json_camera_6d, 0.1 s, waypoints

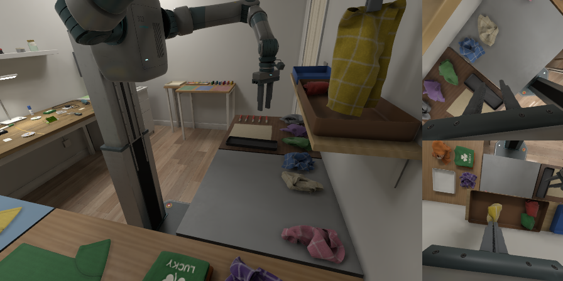R 348 -290 430, 10 89 45, 28 -46 85, 2. L 254 -161 966, 5 89 46, -83 30 -48, 41. Camera 1377, -5 -89 -46
{"right": {"position": [0.348, -0.290, 0.430], "rotation": [-0.956, -0.036, 0.292, 0.276, -0.458, 0.845], "gripper": 0.002}, "left": {"position": [0.254, -0.161, 0.966], "rotation": [0.558, 0.355, -0.750, -0.828, 0.295, -0.477], "gripper": 0.041}}

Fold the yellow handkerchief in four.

{"right": {"position": [0.346, -0.290, 0.430], "rotation": [-0.955, -0.031, 0.296, 0.277, -0.457, 0.845], "gripper": 0.000}, "left": {"position": [0.254, -0.162, 0.965], "rotation": [0.547, 0.360, -0.756, -0.836, 0.291, -0.466], "gripper": 0.041}}
